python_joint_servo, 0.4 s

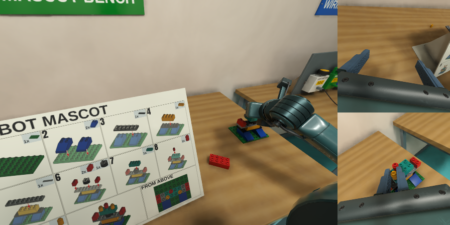R joints -9 63 21 135 -153 86 55, 429 -462 120, 71 -44 -55, -52 -85 1, 14. L joints -18 41 72 130 -84 98 -21, 302 435 159, 74 -34 -57, -42 -91 -1, 110. Torso joints 249. Base. Camera 113 -26 414, 79 -25 -57, -30 -95 0
right.servo_j([-0.162, 1.097, 0.373, 2.350, -2.665, 1.507, 0.955])
right.gripper.move(0.014)
left.servo_j([-0.319, 0.716, 1.256, 2.263, -1.472, 1.705, -0.360])
left.gripper.move(0.110)
torso.move(0.249)
base.move(0.000, 0.000, 0.000)

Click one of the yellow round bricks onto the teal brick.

right.servo_j([-0.169, 1.091, 0.368, 2.346, -2.671, 1.501, 0.955])
right.gripper.move(0.001)
left.servo_j([-0.319, 0.717, 1.255, 2.264, -1.472, 1.705, -0.358])
